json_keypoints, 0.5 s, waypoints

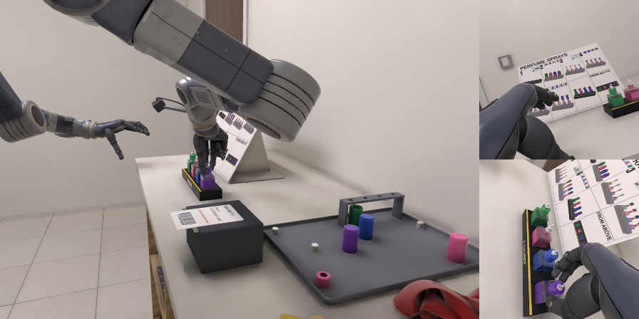R 473 -162 921, 0 0 -100, 98 21 -1, 26, tips 15 26 124, 24 67 125, 6 68 125, -10 42 59, -21 40 54. L 604 198 929, 16 -73 -66, -57 48 -66, 96, tips 15 12 123, 21 -106 124, 4 -106 125, -13 -107 122, -28 -104 102. Base. Camera -263 -584 1149, 89 39 -24, 41 -91 1
{"right": {"points": [473.6, -161.4, 1040.6, 450.4, -166.5, 920.7, 495.6, -157.0, 920.5], "thumb": [14.8, 26.2, 123.9], "index": [23.8, 67.2, 124.9], "middle": [6.1, 67.6, 124.6], "ring": [-9.5, 41.5, 58.8], "little": [-21.2, 39.6, 54.0]}, "left": {"points": [585.2, 286.0, 1008.9, 570.7, 226.0, 890.8, 637.1, 170.3, 967.9], "thumb": [15.1, 12.0, 123.1], "index": [21.1, -105.7, 124.2], "middle": [4.0, -106.2, 125.3], "ring": [-12.5, -106.9, 121.6], "little": [-28.1, -104.4, 102.2]}, "base": [0.0, 0.0, 0.000]}

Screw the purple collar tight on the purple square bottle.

{"right": {"points": [474.2, -164.0, 1041.6, 460.7, -183.4, 921.6, 487.0, -144.3, 921.6], "thumb": [14.9, 25.8, 123.9], "index": [23.8, 67.3, 124.9], "middle": [6.1, 68.8, 125.6], "ring": [-9.5, 39.0, 63.8], "little": [-21.4, 39.3, 57.5]}, "left": {"points": [585.4, 286.1, 1008.7, 570.9, 226.3, 890.5, 637.3, 170.5, 967.5]}, "base": [-0.1, 0.1, 0.000]}
